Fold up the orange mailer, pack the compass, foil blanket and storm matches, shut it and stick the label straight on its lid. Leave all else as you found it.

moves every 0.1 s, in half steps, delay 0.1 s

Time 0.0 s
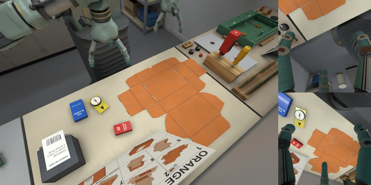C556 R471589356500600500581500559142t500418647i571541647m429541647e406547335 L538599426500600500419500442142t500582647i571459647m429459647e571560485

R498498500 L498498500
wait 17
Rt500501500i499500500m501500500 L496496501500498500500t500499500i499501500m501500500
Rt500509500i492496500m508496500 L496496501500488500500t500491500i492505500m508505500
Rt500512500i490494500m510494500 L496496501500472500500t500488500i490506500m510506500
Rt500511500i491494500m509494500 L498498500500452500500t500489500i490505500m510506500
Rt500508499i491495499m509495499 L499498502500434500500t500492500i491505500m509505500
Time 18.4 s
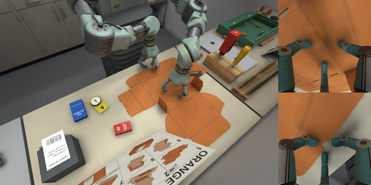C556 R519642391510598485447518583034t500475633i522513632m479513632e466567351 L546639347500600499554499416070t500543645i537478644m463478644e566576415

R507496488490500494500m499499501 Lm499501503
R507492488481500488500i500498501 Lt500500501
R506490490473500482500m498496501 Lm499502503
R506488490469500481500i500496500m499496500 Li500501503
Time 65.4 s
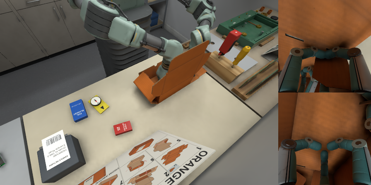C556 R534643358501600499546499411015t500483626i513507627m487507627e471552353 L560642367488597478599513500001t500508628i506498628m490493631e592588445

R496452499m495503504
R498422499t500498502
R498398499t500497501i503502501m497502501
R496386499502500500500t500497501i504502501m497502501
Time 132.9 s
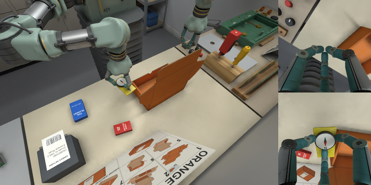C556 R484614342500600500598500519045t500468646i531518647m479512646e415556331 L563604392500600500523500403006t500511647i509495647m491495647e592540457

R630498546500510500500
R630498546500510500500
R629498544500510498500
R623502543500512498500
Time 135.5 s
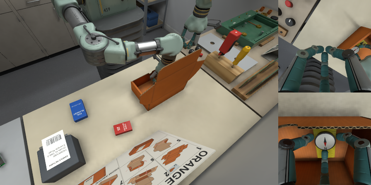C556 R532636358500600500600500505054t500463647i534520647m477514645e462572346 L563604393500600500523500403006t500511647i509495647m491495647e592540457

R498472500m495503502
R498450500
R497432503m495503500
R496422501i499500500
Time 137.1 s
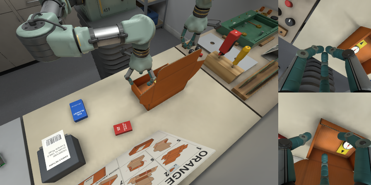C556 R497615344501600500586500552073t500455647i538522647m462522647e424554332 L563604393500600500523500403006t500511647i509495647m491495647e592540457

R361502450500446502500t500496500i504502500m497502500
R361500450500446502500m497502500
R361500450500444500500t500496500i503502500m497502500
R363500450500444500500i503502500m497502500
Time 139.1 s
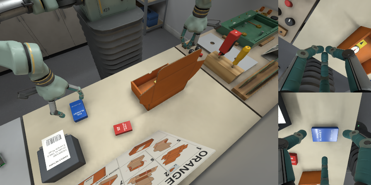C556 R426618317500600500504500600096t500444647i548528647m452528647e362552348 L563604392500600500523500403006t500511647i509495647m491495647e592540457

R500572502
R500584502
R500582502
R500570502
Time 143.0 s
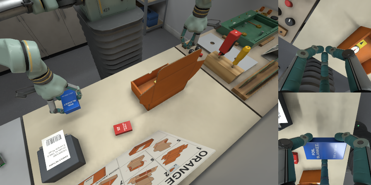C556 R426614317500600500505500600068t500459646i533516646m458524647e362551348 L563604392500600500523500403006t500511647i509495647m491495647e592540457

hold
R521496510i492501498
R547496516500498500500
R582496526i491502498
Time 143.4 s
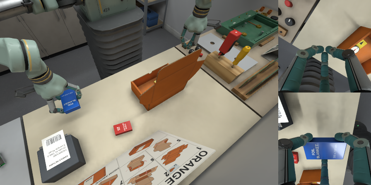C556 R426614317500600500505500600068t500459646i533516646m458524647e362550348 L563604392500600500523500403006t500511647i509495647m491495647e592540457

R610496532500496500500m512493498
R628496536500496500500i492502499
R635498540500496500500t500504499i493498499e620484449
R637496540500496500500e627486454
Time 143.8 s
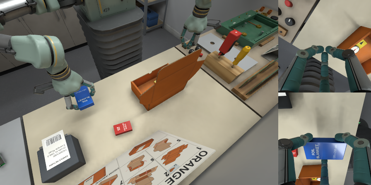C556 R445614322500600500502500600068t500460646i533517645m457524646e379549339 L563604392500600500523500403006t500511647i509495647m491495647e592540457

R635496542500496500500
R635496540500496498500
R635498540500496498500
R635498540500496498500
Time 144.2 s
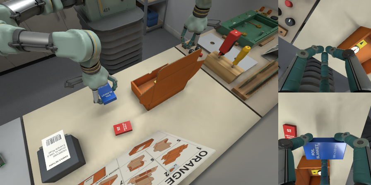C556 R464614328500600500500500600067t500460646i533516646m457524646e394547334 L563604392500600500523500403006t500511647i509495647m491495647e592540457

R635496540500496500500
R635496540500496500500i493500498
R635496540500496498500
R630502539500496498500i493501499
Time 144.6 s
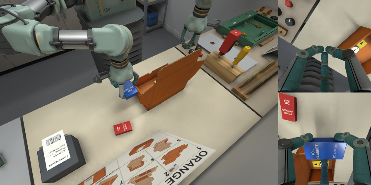C556 R489614335499600500498500600067t500460646i533516645m457524646e422547332 L563604392500600500523500403006t500511647i509495647m491495647e592540457

R621510535500496498500
R601530530
R579550523500498498500
R549562515
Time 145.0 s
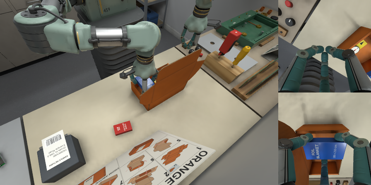C556 R509617340500600500496500600067t500460646i533516646m457524646e440551335 L563604393500600500523500403006t500511647i509495647m491495647e592540457

R522564507500498498500
R505562503i492501499
R498560500
R497554503
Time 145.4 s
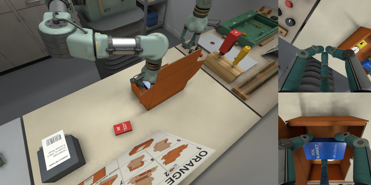C556 R513627341500600500495500600067t500460646i533516646m457524646e444556336 L563604393500600500523500403006t500511647i509495647m491495647e592540457

R497546503
R499536502
R498526500
R498514500
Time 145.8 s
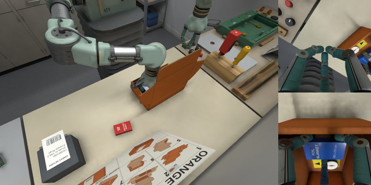C556 R513635341500600500495500600067t500460646i533516646m457524646e444562336 L563604393500600500523500403006t500511647i509495647m491495647e592540457

R496506501t500502500i494500499m509494499
Rt500501500i498500500m503498500
Rt500499500i501500500m499500500
Rt500498500i502501500m499501500
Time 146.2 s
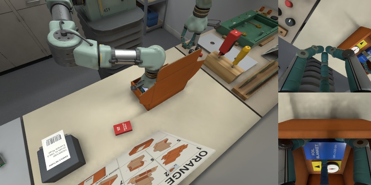C556 R513637341500600500495500600069t500460646i533516646m456524647e444563336 L563604393500600500523500403006t500511647i509495647m491495647e592540457

Rt500496500i503502500m498502500
Rt500495500i504503500m497502500
Rt500494500i507506500m497502500
Ri506506501m499501500
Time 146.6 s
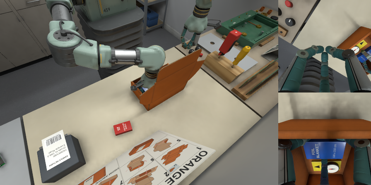C556 R513637341500600500495500600075t500456646i536517646m454526647e444563336 L563604393500600500523500403006t500511647i509495647m491495647e592540457

R498496500i505505501m502499500
R498484500t500499501m504498500
R498470500i501502500m505498500
R497448503
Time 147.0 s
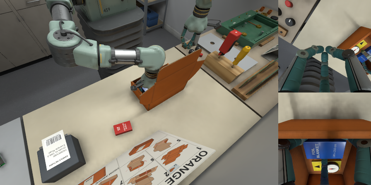C556 R514636341500600500495500600083t500452646i542523647m455525647e444562336 L563604393500600500523500403006t500511647i509495647m491495647e592540457

R497432503
R499418502
R497416503
R493424506
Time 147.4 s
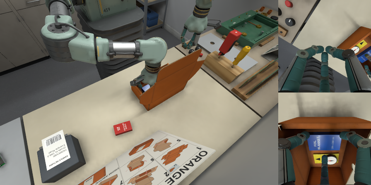C556 R514626341501600500495500600081t500452647i542524647m458525647e443555336 L563604393500600500523500403006t500511647i509495647m491495647e592540457

R482436510t500501500i499499500m501499500
R457452528500504500500
R430466545500506500500
R403480551500508500500t500504499i495497499m505497499
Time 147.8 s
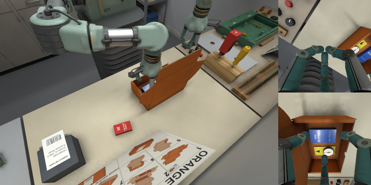C556 R510616344500600500496500600080t500452647i541524647m458524647e438549335 L563604393500600500523500403006t500511647i509495647m491495647e592540457

R385490543500510500500t500502500i498499500m502499500
R379498518500514502500t500504500i495498500m505498500
R382502487500516502500t500501500i499500500m501500500
R399504448502518501500t500504499i495497499m505497499
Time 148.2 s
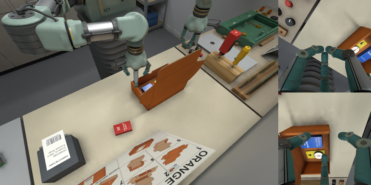C556 R495615350501600499501501600073t500455647i538522646m461523646e426548333 L563604393500600500523500403006t500511647i509495647m491495647e592540457

R419506416502518500500t500501500i499499500m501499500
R446504391500516500500i501500500
R468504374500514500500i501501501
R491502366500512500500
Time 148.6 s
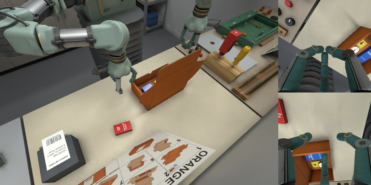C556 R480616336501600500512500599069t500457646i536521646m463521646e409550332 L563604392500600500523500403006t500511647i509495647m491495647e592540457

R507500363498512500500t500501500i499499500m501499500
R520500364498510500500i500499500
R527500368498508500500
R527500387
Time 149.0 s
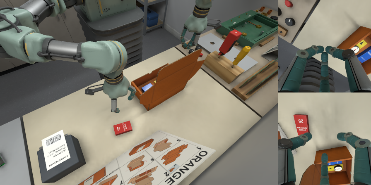C556 R481616313500600501518499598068t500458647i536521647m464521646e415550332 L563604392500600500523500403006t500511647i509495647m491495647e592540457

R525498412498504500500
R517496449
hold
hold
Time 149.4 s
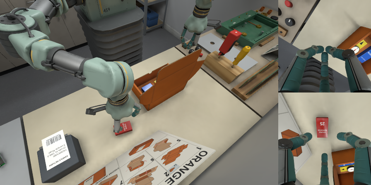C556 R485617299500600501520499598068t500458647i537521647m464521646e423550332 L563604392500600500523500403006t500511647i509495647m491495647e592540457

R498498500
R498498500
hold
hold
R499514502
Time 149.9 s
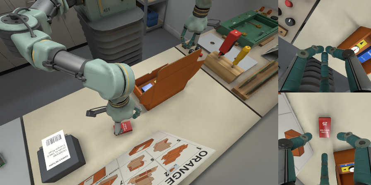C556 R485617298500600500520500598068t500458647i537521647m464521646e423550332 L563604392500600500523500403006t500511647i509495647m491495647e592540457

R499534502500502500500t500499500i500501500m499501500
R496562501
R498580499
R498586500500502500500
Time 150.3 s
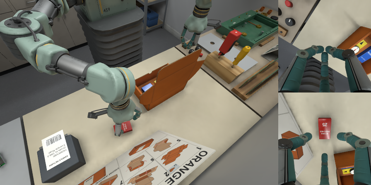C556 R485623298500600500521500598069t500457647i536521647m463521646e424555332 L563604393500600500523500403006t500511647i509495647m491495647e592540457

R498578500
R499562502
R499544502
R499526502
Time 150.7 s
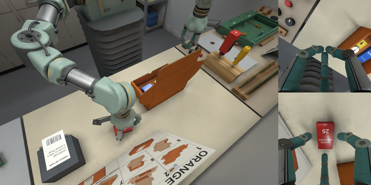C556 R485635298500600500522500598069t500457647i536521647m463521646e425561332 L563604392500600500523500403006t500511647i509495647m491495647e592540457

hold
hold
hold
Rt500504500i497498500m503498500
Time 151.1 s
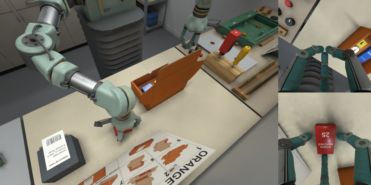C556 R485638298500600500522500598069t500457647i536521647m463521646e425564332 L563604393500600500523500403006t500511647i509495647m491495647e592540457

Rt500505500i496497500m504498500
Rt500505500m504498500
Rt500505500i496497500m504498500
Rt500505500i496498500m504498500
Rt500505500i495498500m504498500
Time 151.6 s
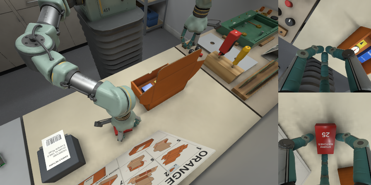C556 R485638298500600500522500598058t500463647i532518647m468519646e425564332 L563604392500600500523500403006t500511647i509495647m491495647e592540457

Rt500505500i495498500m504498500
Rt500505500i496498500m504497500
Rt500505500i496497500m504497500
Rt500502499i498498499m502499499
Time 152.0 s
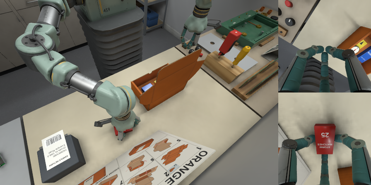C556 R485638298500600500522500598049t500469647i528517647m471517647e425564332 L563604393500600500523500403006t500511647i509495647m491495647e592540457

Rt500504498i493496497m506497498
Rt500508497i489493496m510494497
R499496502t500509497i488493496m511494496
R499486502
R499474504i490494497
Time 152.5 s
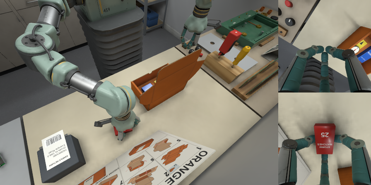C556 R485638298500600500522500598046t500469646i526516646m473516646e425563332 L563604392500600500523500403006t500511647i509495647m491495647e592540457

R499458502m509495497
R497444503
R497426503
R499410502
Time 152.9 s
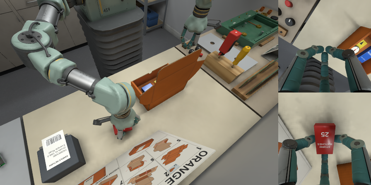C556 R485632298500600500522500598045t500470646i526516646m473516646e424559332 L563604392500600500523500403006t500511647i509495647m491495647e592540457

R499402504
R499404502
R497430503
hold
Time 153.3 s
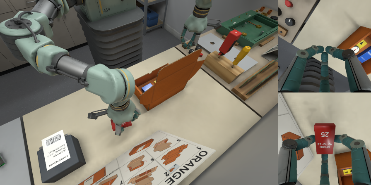C556 R485617298500600500522500598045t500470646i526516646m473516646e423550332 L563604393500600500523500403006t500511647i509495647m491495647e592540457

hold
R499494502
hold
Ri490493496
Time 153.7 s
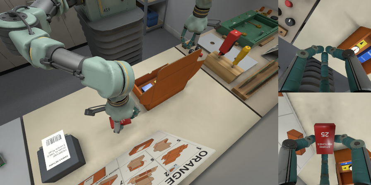C556 R485614298500600500522500598045t500470646i526516646m473516646e423549332 L563604392500600500523500403006t500511647i509495647m491495647e592540457

hold
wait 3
R491496523
R483496549500498498500
R474496584500496498500
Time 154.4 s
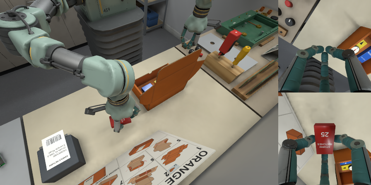C556 R484614301500600500522500598045t500469646i526516646m473516646e421549332 L563604392500600500523500403006t500511647i509495647m491495647e592540457

R471498612500494500500
R473498632500492500500
R479498640500492500500
R492498642500490500500
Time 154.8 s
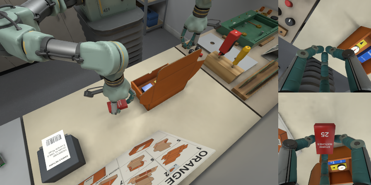C556 R480614320500600499518501598045t500469646i526516646m473516646e411548332 L563604393500600500523500403006t500511647i509495647m491495647e592540457

R504498641502488501500
R522498637502486501500
R540498628502484501500
R565498610502484500500
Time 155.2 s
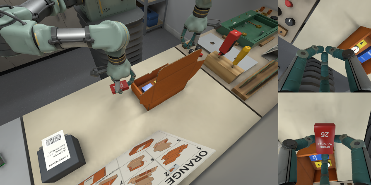C556 R483614342500600500511500599045t500469646i526516646m473516646e414549332 L563604392500600500523500403006t500511647i509495647m491495647e592540457

R588496586500482500500
R606496551500482500500
R618498520500484500500
R619502489502486500500i491492496m508494497
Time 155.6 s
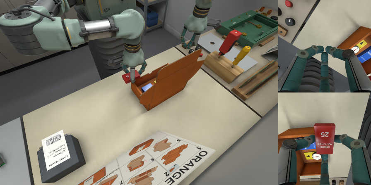C556 R497614352500600500502501600045t500469646i526516646m473516646e427549333 L563604393500600500523500403006t500511647i509495647m491495647e592540457

R612510468501490498500
R591530458500492498500
R569550459
R540562470
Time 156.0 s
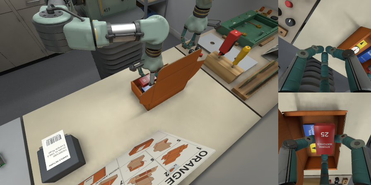C556 R516618347500600500496500600045t500469646i526515646m473515646e446551337 L563604393500600500523500403006t500511647i509495647m491495647e592540457

R519562483
R505554495
R498546499
R496534501
